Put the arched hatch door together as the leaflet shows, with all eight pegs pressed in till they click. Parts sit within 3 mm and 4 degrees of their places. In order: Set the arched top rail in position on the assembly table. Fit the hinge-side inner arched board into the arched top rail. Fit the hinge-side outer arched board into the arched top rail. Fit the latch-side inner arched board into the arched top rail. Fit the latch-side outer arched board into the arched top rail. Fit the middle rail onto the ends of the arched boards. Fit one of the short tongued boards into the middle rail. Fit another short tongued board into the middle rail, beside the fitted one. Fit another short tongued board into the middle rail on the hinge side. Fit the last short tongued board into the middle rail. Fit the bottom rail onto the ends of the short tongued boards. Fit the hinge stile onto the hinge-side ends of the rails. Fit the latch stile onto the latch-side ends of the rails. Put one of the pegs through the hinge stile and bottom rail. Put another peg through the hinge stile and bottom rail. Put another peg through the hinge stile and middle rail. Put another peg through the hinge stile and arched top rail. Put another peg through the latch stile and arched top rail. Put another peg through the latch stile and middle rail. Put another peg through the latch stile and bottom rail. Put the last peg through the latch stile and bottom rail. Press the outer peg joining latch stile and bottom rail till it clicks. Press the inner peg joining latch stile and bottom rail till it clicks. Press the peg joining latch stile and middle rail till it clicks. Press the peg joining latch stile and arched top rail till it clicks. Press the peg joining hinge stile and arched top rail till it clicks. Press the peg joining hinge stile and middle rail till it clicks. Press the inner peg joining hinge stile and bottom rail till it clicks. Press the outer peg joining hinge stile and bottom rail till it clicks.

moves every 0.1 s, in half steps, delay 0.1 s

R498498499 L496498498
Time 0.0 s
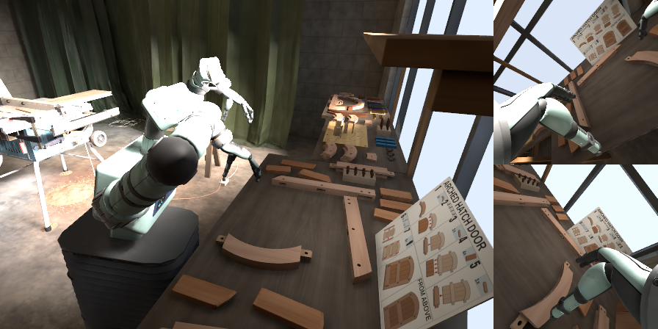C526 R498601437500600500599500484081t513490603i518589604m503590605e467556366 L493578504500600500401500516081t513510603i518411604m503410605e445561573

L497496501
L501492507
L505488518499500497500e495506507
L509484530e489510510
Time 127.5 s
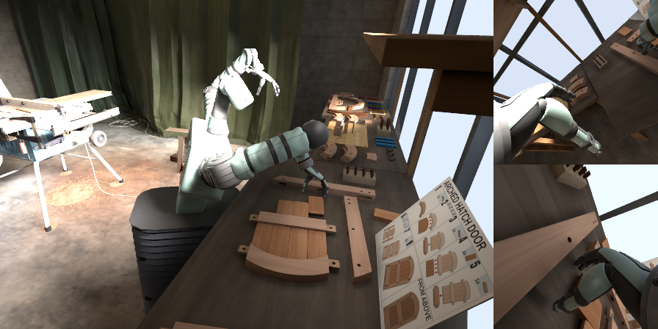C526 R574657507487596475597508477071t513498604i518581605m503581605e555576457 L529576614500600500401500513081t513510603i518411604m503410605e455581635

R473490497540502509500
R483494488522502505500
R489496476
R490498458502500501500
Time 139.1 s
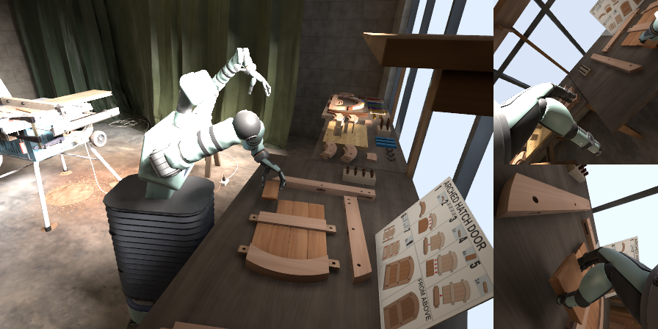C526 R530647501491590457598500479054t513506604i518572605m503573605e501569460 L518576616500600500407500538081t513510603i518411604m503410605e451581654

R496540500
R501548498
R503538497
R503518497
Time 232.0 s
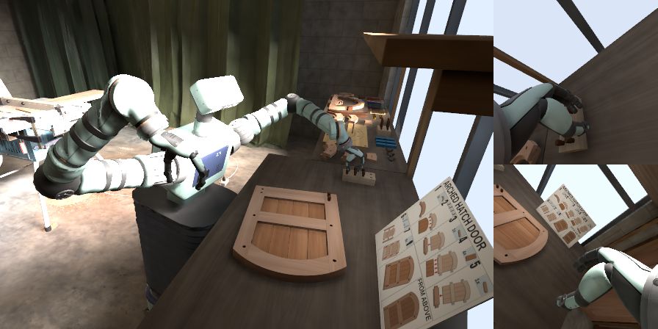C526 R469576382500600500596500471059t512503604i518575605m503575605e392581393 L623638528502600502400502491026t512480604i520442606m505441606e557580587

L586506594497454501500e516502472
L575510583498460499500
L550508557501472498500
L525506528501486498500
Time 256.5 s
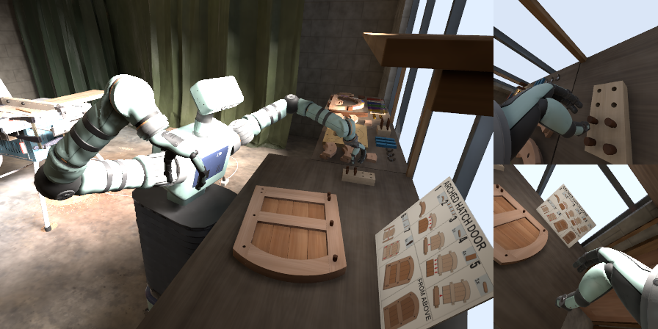C526 R469576382500600500596500471059t512503604i518575605m503575605e393581393 L634641552500600500410500457026t512480604i520442605m505442605e555582589

hold
L496510498
L494524498
L496534498
L497534501
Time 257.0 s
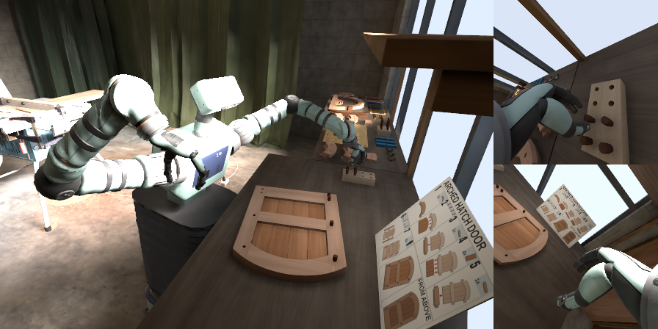C526 R469576382500600500596500471059t512503604i518575605m503575605e393581393 L634644552500600500410500456026t512480604i520442605m505442605e556582589

L497522501
Lt500497500i500503500m500503500
Lt500495500i500505500m500505500
Lt500495500i500505500m500505500
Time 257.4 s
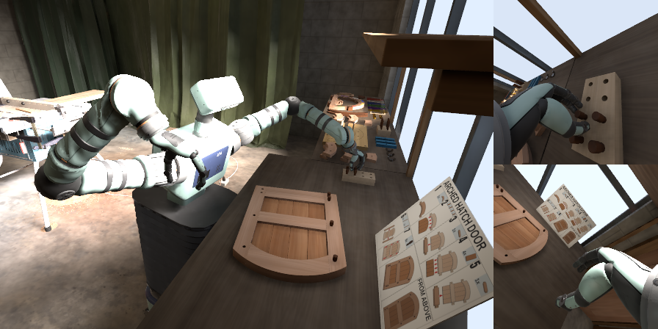C526 R469576382500600500596500471059t512503604i518575605m503575605e393581393 L634650551500600500410500456025t512479604i520442605m505442605e557583588

Lt500496500i500505500m500505500
L499498502t500496500i500505500m500505500
Lt500496500i500505500m500505500
Lt500496500i500506500m500505500
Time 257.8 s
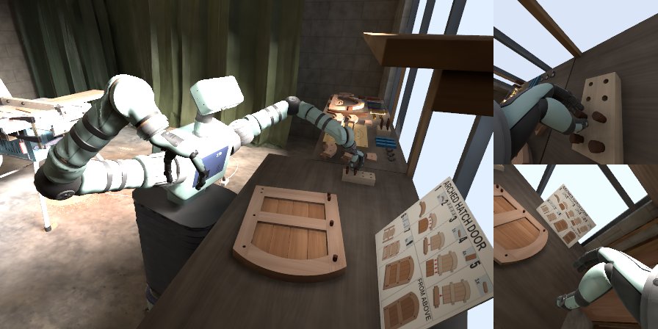C526 R469576382500600500596500471059t512503604i518575605m503575605e393581393 L634650551500600500410500456013t512474604i520449605m505449605e557584588

Lt500496500i500506500m500506500
Lt500499500i499503500m500501500
Lt501495498i499502498m500502498
Lt501491497i498503498m499504497
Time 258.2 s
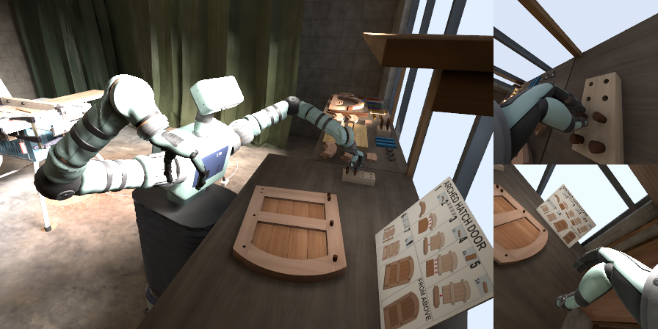C526 R469576382500600500596500471059t512503604i518575605m503575605e393581393 L634649552500600500410500456007t512472605i521453606m506452606e557583588

Lt501490496
Lt501493498i499503499
hold
Lt500494498
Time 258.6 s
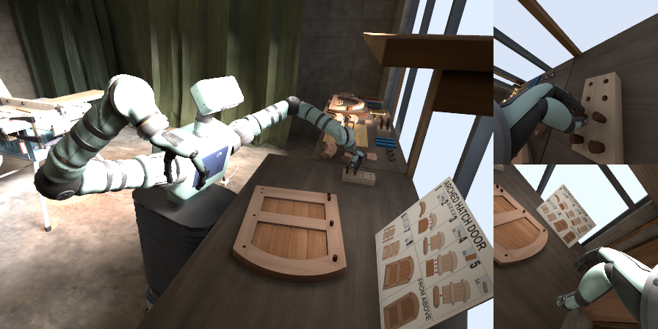C526 R469576382500600500596500471059t512503604i518575605m503575605e393581393 L634650551500600500410500456006t513471604i520452605m505452605e557584588

hold
hold
L497486501
L497474501
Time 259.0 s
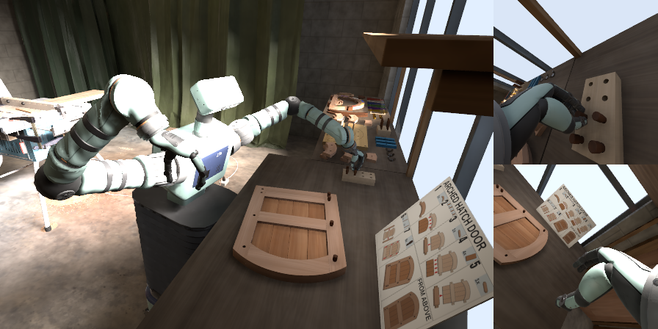C526 R469576382500600500596500471059t512503604i518575605m503575605e393581393 L634650551500600500410500456006t513471604i520452605m505452605e557584588

L497458501
L496446498
L489450491500504500500
L475460478500514500500
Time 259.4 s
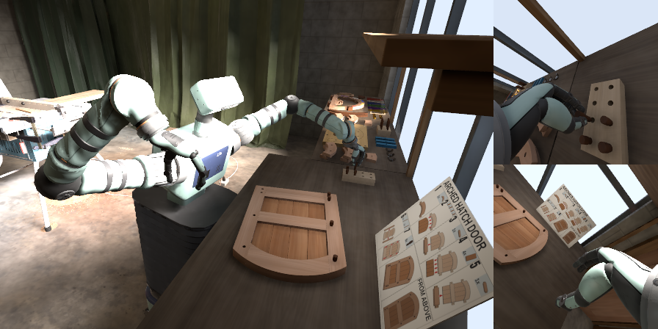C526 R469576382500600500596500471059t512503604i518575605m503575605e393581393 L634642551500600500410500457006t513471604i520452605m505452605e555582589

L447472451500530500500
L424484425500542500500
L410492411499550502500t499492498i499504498e489492510
L406496406499554502500i499505498
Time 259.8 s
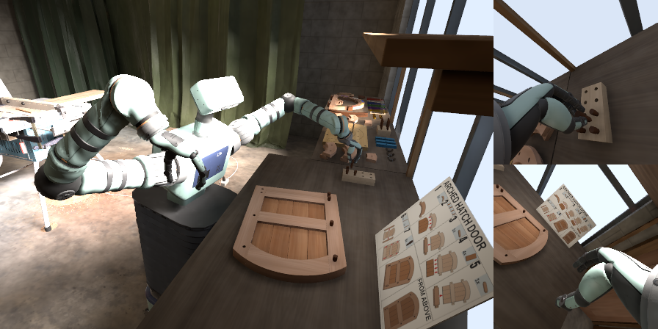C526 R469576382500600500596500471059t512503604i518575605m503575605e393581393 L623636541501600500403501476006t513471604i520452605m505452605e552581593

L404498404499554502500t500490497m500505498
L404498406499554502500
L404498406499556502500
L403498403499556502500
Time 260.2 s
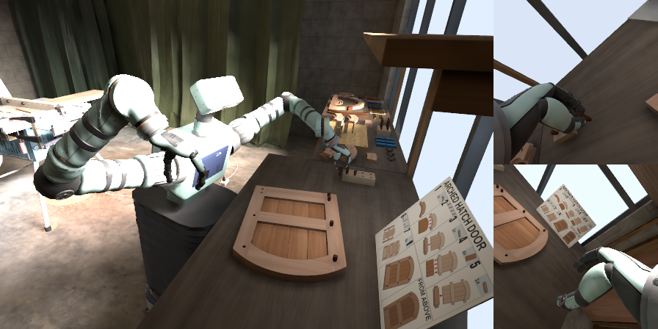C526 R469576382500600500596500471059t512503604i518575605m503575605e392581393 L603636520501600500401501516005t512471604i520453605m505452605e552580594

L403498403499554502500e520480459
L402500405499554502500e522476450
L402498405499556502500
L404498406499556502500
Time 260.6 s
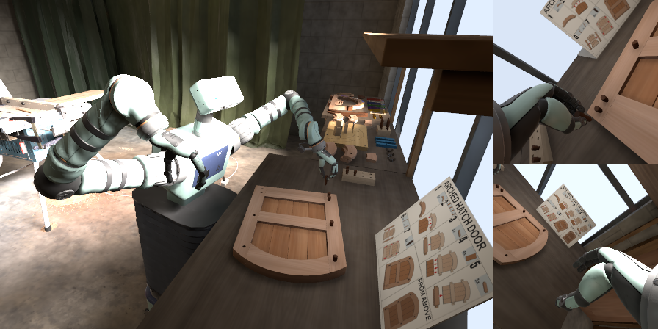C526 R469576382500600500596500471059t512503604i518575605m503575605e393581393 L582636499501600501416501554005t512471604i520453605m505452605e555576586

L402498405499556502500
L403498403498556504500
L403498403498554504500e521486407
L404498406497554501500e515490400
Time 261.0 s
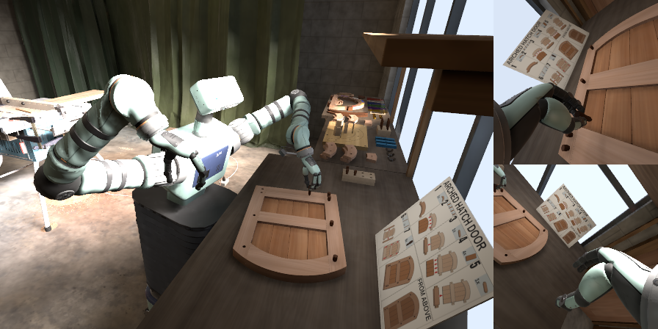C526 R469576382500600500596500471059t512503604i518575605m503575605e393581393 L561635479501600501445500584005t512471604i520453605m505452605e561573569

L404498406497556501500e511494400
L404498406499556502500
L402498405499554502500
L402500405497554501500
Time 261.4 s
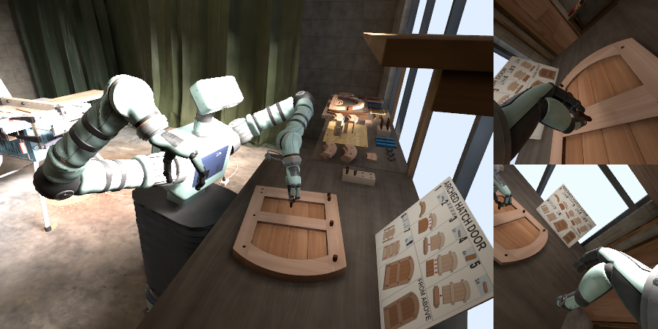C526 R469576382500600500596500471059t512503604i518575605m503575605e392581393 L540635458501600501484499599005t512471604i520453605m505452605e562570547

L404498406497556501500
L404500406499556502500
L404506406498554504500
L407514409497552503500
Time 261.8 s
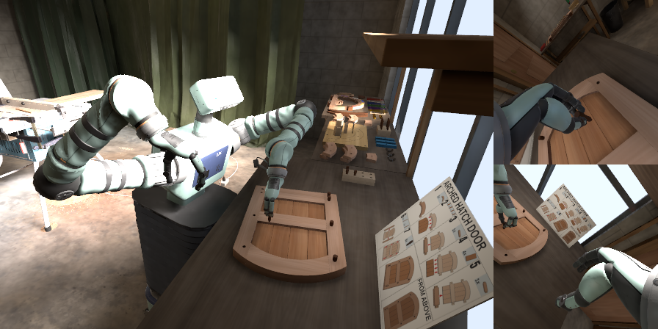C526 R469576382500600500596500471059t512503604i518575605m503575605e392581393 L519636437501600501525498597005t512471604i520453605m505452605e559575522

L425520428497542501500
L444520449497530501500
L468512473497516501500
L490504493497506501500
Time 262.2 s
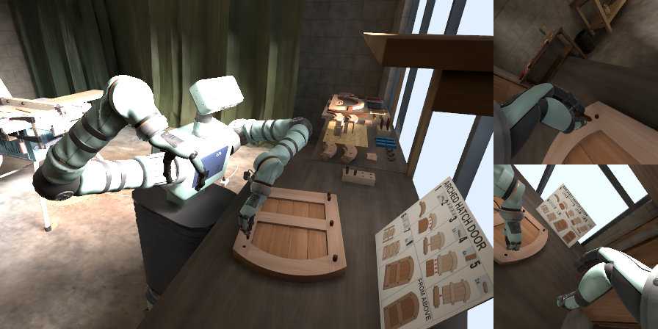C526 R469576382500600500596500471059t512503604i518575605m503575605e392581393 L502640421500600501554499584005t512471604i520453605m505452605e552587503

hold
hold
hold
hold
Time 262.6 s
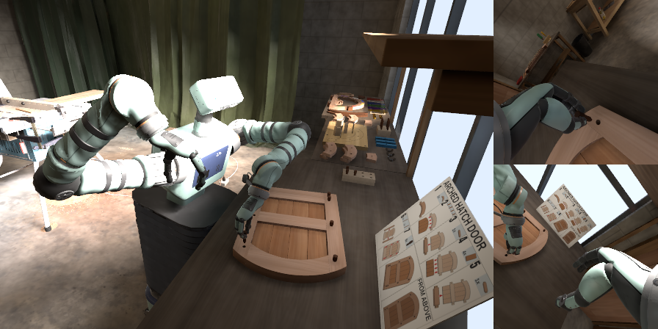C526 R469576382500600500596500472059t512503604i518575605m503575605e392581393 L501640419500600500556500583005t512471604i520453605m505452605e551588501

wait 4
L500498504
hold
hold
hold
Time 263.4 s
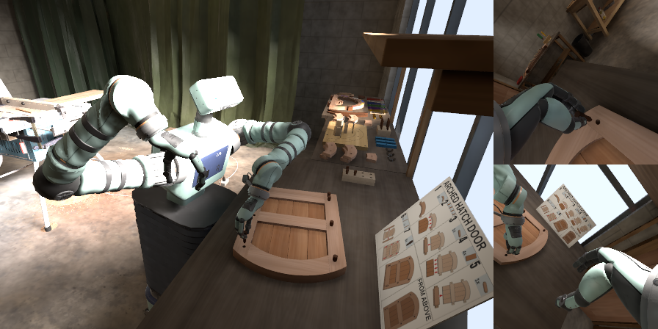C526 R469576382500600500596500471059t512503604i518575605m503575605e392581393 L501641419500600500556500583005t512471604i520453605m505452605e551588502

L499502506
L499508508499500497500
L496512509
L496514509499500497500e500500500
L498514506
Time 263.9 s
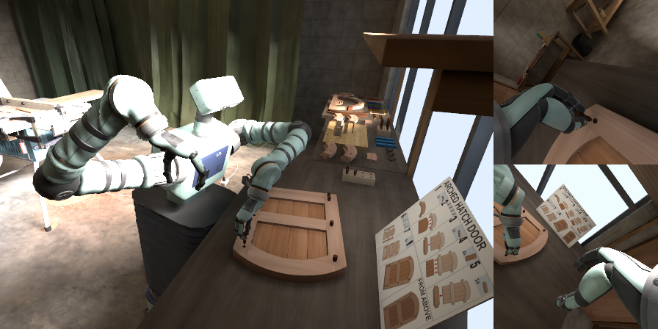C526 R469576382500600500596500471059t512503604i518575605m503575605e392581393 L501643420501600500556500583005t512471604i520453605m505452605e552589502

L498512504
L500518504
L501524503
L499522502
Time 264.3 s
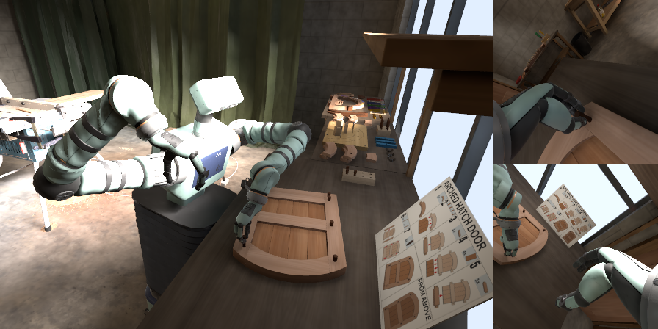C526 R469576382500600500596500471059t512503604i518575605m503575605e393581393 L501647421502600500556499583005t512471604i520453605m505452605e552590502

L498516504
Lm500506497
L498500504t501493498i499503499m500505498
Lt500498499i500501499m500502499
